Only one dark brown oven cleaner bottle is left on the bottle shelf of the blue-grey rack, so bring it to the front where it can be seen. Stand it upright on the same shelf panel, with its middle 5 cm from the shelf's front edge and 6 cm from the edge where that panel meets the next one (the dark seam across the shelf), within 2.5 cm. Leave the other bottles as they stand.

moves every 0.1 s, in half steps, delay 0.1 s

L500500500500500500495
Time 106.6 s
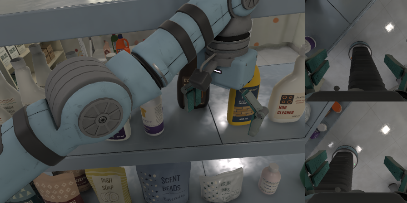C535 R578614283500600500571500430120e538576242 L522575332500600500571500430120e473536302

L504502507507500500500
L512508514516498499490e514524496
L520514523525498498500e518552491
L526516535534496494495
L525514544538496489500
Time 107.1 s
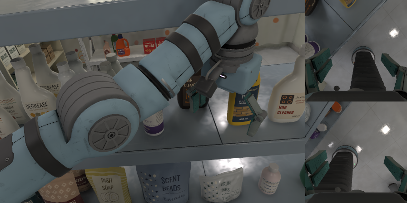C535 R578614283500600500571500430120e538576242 L524577335501599513572508431108e475541301

L517512547539496486495
L508506548537496483500
L501500548536496478494
L494496545535496477500
L488492544532496476495
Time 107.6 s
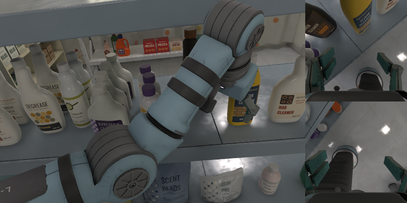C535 R578614283500600500571500430120e538576242 L528578347515589543576517438095e478562299

L486488543534496475500
L483486543534496475495
L480484542531496474500
L477480542531498474495
L475476538533496473500
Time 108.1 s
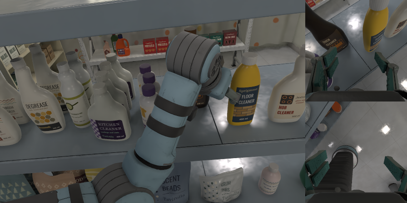C535 R578614283500600500571500430120e538576242 L524575358532568566582515444083e475580296

L474476537533496473497
L475474534531496474500
L475474531533496473500
L474474529533496473500
L473472528533496473500
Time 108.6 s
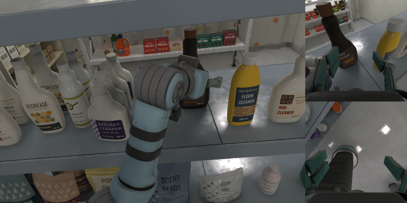C535 R578614283500600500571500430120e538576242 L517568367543538582586510450078e469594294

L473472525533496473500
L472474523533496473500
L475476519529496478500
L480480516524496482500
L488488511515498487500
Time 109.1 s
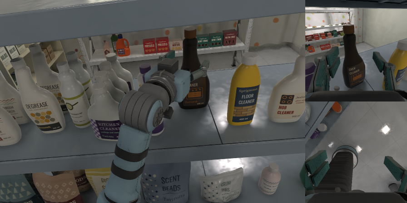C535 R578614283500600500571500430120e538576242 L510562373545506589589504455078e460605294

L495494503
hold
hold
L499500503
L505504521500496500500
L509506542500492500500
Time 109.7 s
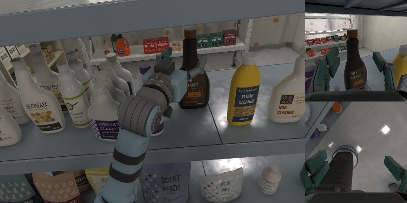C535 R578614283500600500571500430120e538576242 L509561374545500589589502455078e458607294

L517506558500492500500
L523506566500494500500
L524504561
L519502550
L515500533
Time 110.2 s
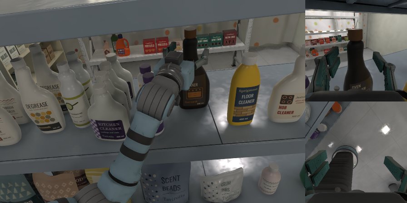C535 R578614283500600500571500430120e538576242 L514562388540500592592502460078e458601303

L509498520500502500460
L505498511500502500460
L502500506500500500460
L501500502500500500470
hold
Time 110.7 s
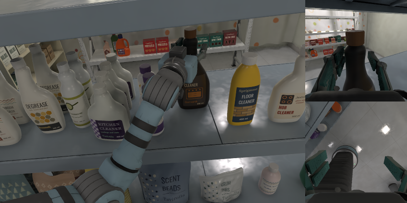C535 R578614283500600500571500430120e538576242 L516562394540500592592502460046e458597307

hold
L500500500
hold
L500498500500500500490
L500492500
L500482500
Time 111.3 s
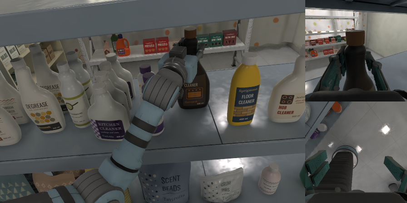C535 R578614283500600500571500430120e538576242 L516562394540500592592502460040e458597307

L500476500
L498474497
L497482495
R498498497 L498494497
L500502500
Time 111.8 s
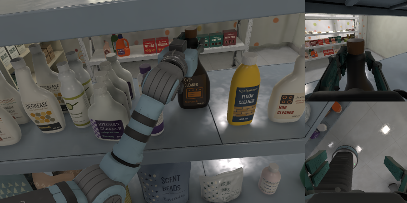C535 R578614283500600500571500430120e538576242 L517558394540500592592502460041e459595308

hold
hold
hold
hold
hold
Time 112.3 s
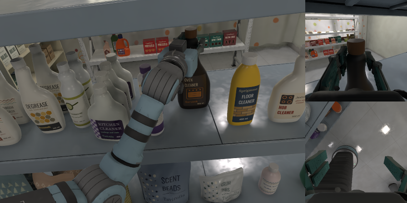C535 R578614283500600500571500430120e538576242 L517558394540500592592502460041e459595308

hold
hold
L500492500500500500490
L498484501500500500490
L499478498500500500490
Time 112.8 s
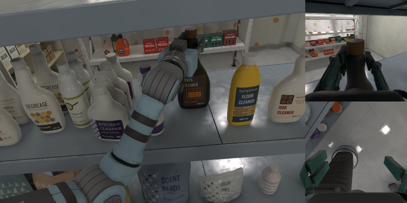C535 R578614283500600500571500430120e538576242 L517558394540500592591502460039e459595308

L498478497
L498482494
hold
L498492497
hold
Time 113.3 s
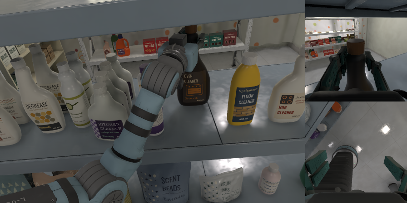C535 R578614283500600500571500430120e538576242 L517555394540500592591502460039e460593309

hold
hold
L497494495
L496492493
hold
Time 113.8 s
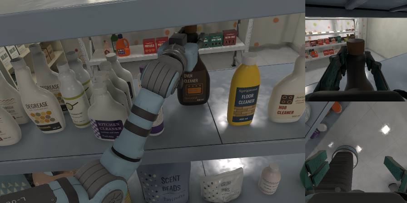C535 R578614283500600500571500430120e538576242 L517555394540500592591502460039e460593309

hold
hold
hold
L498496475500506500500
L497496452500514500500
